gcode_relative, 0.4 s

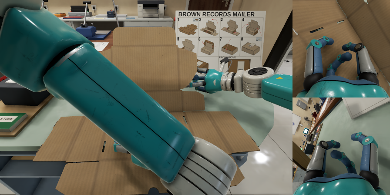R 651 -155 786, 65 68 -34, -33 -15 -93, 0, tips 0 -12 120, 39 0 123, 0 -17 87, -93 0 111. L 396 42 756, 69 46 -56, 56 15 81, 0, tips 0 12 119, 34 0 123, 0 17 87, -98 0 107. Base. Head 1 35. Camera 164 3 1049, 81 2 -58, 3 -100 0

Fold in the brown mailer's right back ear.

T1 G91 G1 X-8.4 Y-37.8 Z-3.5 A-9.0 B6.6 C-7.7 S0.0
T2 G91 G1 X0.0 Y0.0 Z0.0 A0.0 B0.0 C0.0 S0.5
